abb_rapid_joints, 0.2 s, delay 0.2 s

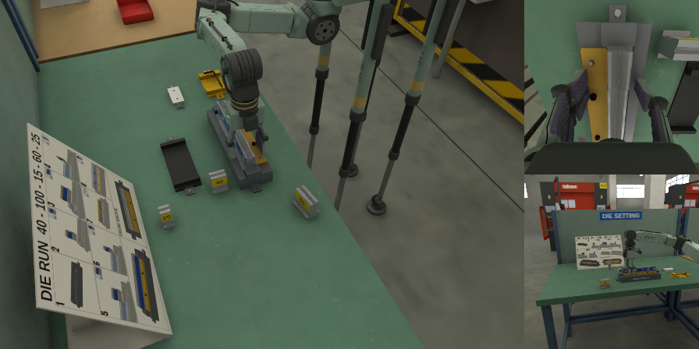R joints 2 105 -81 90 105 -99 0, 607 373 69, 0 -1 -100, 100 1 0, 64. Torso joints 583. Base. Camera 846 1095 824, -24 -62 -75, -93 37 0
MoveAbsJ [2.4,104.7,-80.6,90.1,105.2,-99.4,-0.4], vmax, fine, tool0;
g_MoveTo 63.9;
Set_torso [583.3];
Set_base [0.0,0.0,0.0];

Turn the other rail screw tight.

MoveAbsJ [9.8,104.3,-78.6,97.5,105.7,-99.0,0.5], vmax, fine, tool0;
g_MoveTo 64.0;
Set_base [0.4,0.3,0.0];
